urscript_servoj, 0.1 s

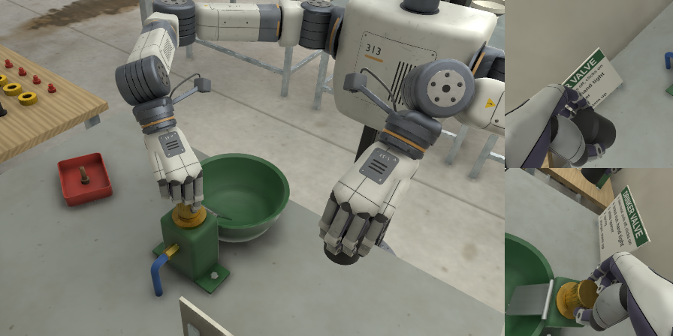R joints 93 48 -89 87 112 -62 -35, 596 -174 977, 0 0 -100, 35 94 0, 25, tips 15 19 125, 15 74 126, 7 43 74, -10 41 66, -21 39 59. L joints 105 41 -85 107 74 -80 58, 567 114 1072, 0 0 -100, -99 17 0, 47, tips 15 -13 124, 21 -75 125, 4 -76 125, -12 -68 122, -28 -70 110. Torso joints 636. Base. Camera 962 214 1508, -63 -42 -65, -59 81 5
servoj([1.6302, 0.8330, -1.5533, 1.5150, 1.9617, -1.0852, -0.6095]) # right
rq_move(189) # right
set_thumb([0.015, 0.019, 0.125]) # right
set_index([0.015, 0.074, 0.126]) # right
set_middle([0.007, 0.043, 0.074]) # right
set_ring([-0.010, 0.041, 0.066]) # right
set_little([-0.021, 0.039, 0.059]) # right
servoj([1.8256, 0.7086, -1.4882, 1.8679, 1.2839, -1.4027, 1.0184]) # left
rq_move(129) # left
set_thumb([0.015, -0.013, 0.124]) # left
set_index([0.021, -0.075, 0.125]) # left
set_middle([0.004, -0.076, 0.125]) # left
set_ring([-0.012, -0.068, 0.122]) # left
set_little([-0.028, -0.070, 0.110]) # left
set_torso([0.636])
set_base([0.000, 0.000, 0.0000])

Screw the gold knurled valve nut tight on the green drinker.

servoj([1.6856, 0.8854, -1.6234, 1.6660, 1.7318, -0.9570, -0.1430]) # right
rq_move(234) # right
set_thumb([0.016, 0.041, 0.119]) # right
set_index([0.018, 0.050, 0.119]) # right
set_middle([0.007, 0.043, 0.072]) # right
set_ring([-0.010, 0.041, 0.064]) # right
set_little([-0.021, 0.039, 0.057]) # right
servoj([1.8268, 0.7089, -1.4875, 1.8699, 1.2848, -1.4044, 1.0196]) # left
rq_move(170) # left
set_thumb([0.016, -0.039, 0.119]) # left
set_index([0.019, -0.061, 0.123]) # left
set_middle([0.005, -0.066, 0.123]) # left
set_ring([-0.012, -0.067, 0.121]) # left
set_base([0.000, 0.000, -0.0002])
